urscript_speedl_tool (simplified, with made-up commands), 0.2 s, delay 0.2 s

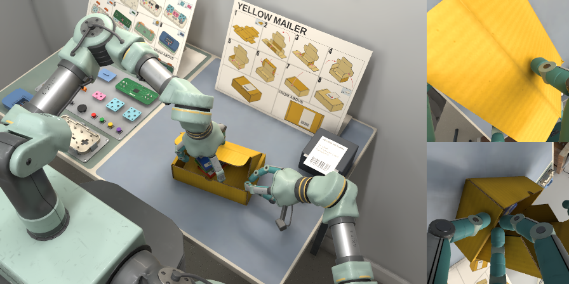R 99 940 627, -69 55 47, -46 -84 30, 12, tips 0 -19 146, 10 5 147, -9 5 147. L -11 871 657, 14 97 20, 55 -24 80, 100, tips 0 53 147, 52 -30 147, -52 -30 147. Base. Camera 1015, 0 78 63, 100 0 0

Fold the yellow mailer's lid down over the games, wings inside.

right: speedl(in_tool([-0.006, 0.001, -0.034, 0.00, 0.00, 0.00]), a=5)
right: rq_move(254)
right: set_thumb([0.000, 0.017, -0.010])
right: set_index([-0.018, -0.015, -0.011])
right: set_middle([0.015, -0.011, -0.011])
left: speedl(in_tool([0.000, 0.014, -0.013, 0.00, 0.00, 0.00]), a=5)
left: rq_move(75)
left: set_thumb([0.000, 0.014, -0.004])
left: set_index([0.000, 0.000, 0.000])
left: set_middle([0.000, 0.000, 0.000])
set_base([0.000, 0.000, 0.00])
